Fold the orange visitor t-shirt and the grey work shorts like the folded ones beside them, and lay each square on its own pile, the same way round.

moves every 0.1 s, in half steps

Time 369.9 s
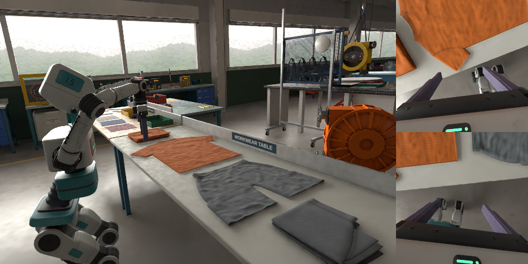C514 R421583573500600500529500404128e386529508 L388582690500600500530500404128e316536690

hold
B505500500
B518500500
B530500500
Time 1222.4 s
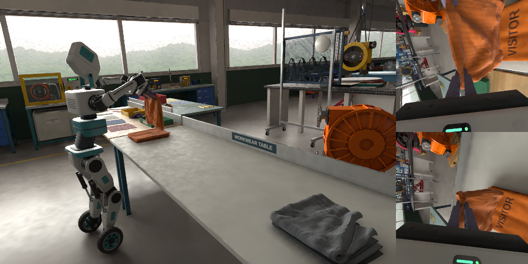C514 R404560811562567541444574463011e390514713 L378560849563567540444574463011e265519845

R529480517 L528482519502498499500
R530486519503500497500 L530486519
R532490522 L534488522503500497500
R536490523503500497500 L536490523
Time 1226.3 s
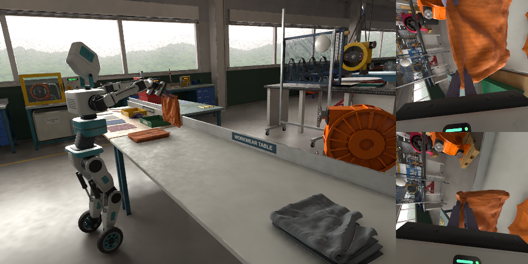C514 R441562835568557546453582469011e389526729 L415563873569557545453582468011e295532831

R506514501 L506514501
R506518501 L505518503
R505522503500500498500 L503520503
R504526501 L501524502502500499500
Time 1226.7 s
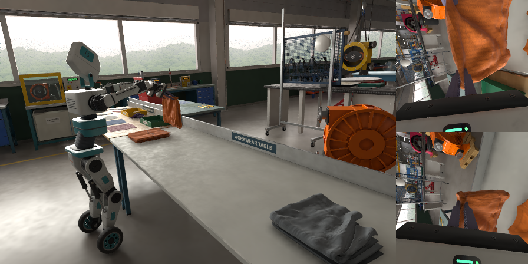C514 R442566835569557546453582469011e389528729 L416566874569556545453583469011e296535831

R500528500 L500528502e499506506
R499528498 L498528500e497502505
R493528494e503502495 L493526494
R488528491 L486528491
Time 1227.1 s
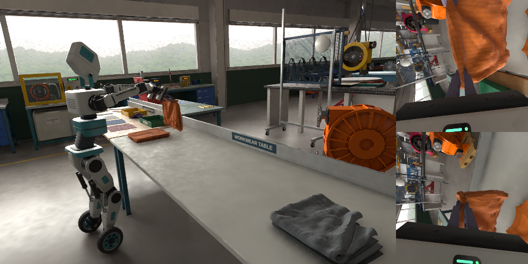C514 R441573835569556546453583469011e390530729 L416573873569556546453583469011e294536832

R482522488 L482524490
R481518485 L482518490
R479512485500502502500 L478512487500500502500
R477508484 L475508484
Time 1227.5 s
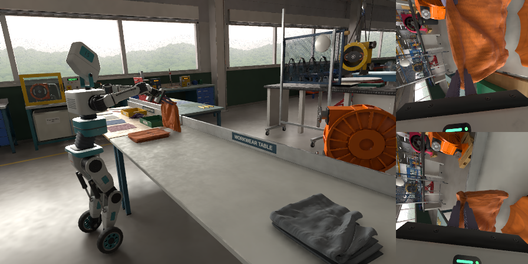C514 R437577832569557545453582469011e391530726 L412577871569556546453583469011e290535836

R473506483498500501500 L473508483500500502500
R471508483498500501500 L471508483497500503500
R472508481498500501500 L471506483
R474508481500500502500 L473506483500500502500
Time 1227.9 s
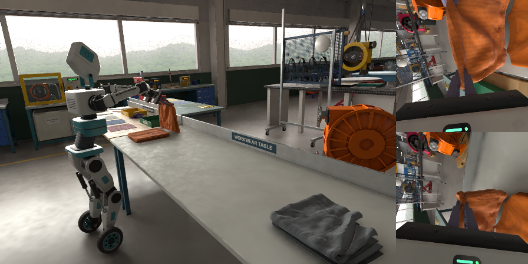C514 R431579828568558545452581468011e392529724 L406579867568558545452581468011e285534840

R475508484500500502500 L475510484500500502500
R475510484 L475512484
R475510484498500501500 L475510486500500502500
R475510484 L473510483
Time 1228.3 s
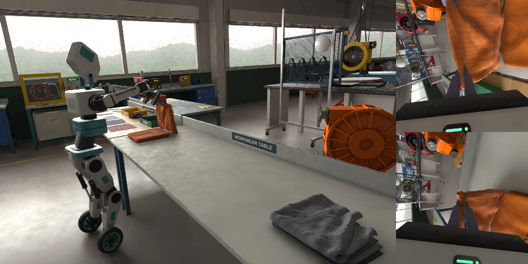C514 R426581824567559544451581467011e393529721 L400581863567559544451581468011e280533843

R475510484500502502500 L475512484500500502500
R475512484500502502500 L477512484e488492506
R477512484 L477512486500498502500
R479510485500500502500 L478508487
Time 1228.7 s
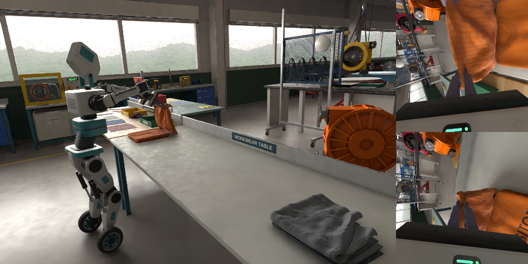C514 R420583821567560544450580467011e394529720 L395584860566560545450580467011e277532844

R482508488 L482508490500500502500
R486508491 L484508490
R487508493498500500500 L488508491
R489506493 L491506494
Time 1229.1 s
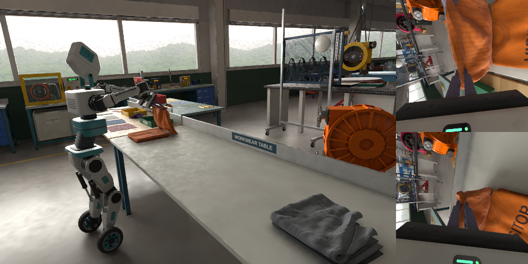C514 R417585819566561544449579466011e394529719 L391585857566561544449579467011e275532846

R493504496 L493504496
R497502497 L494502499
hold
hold
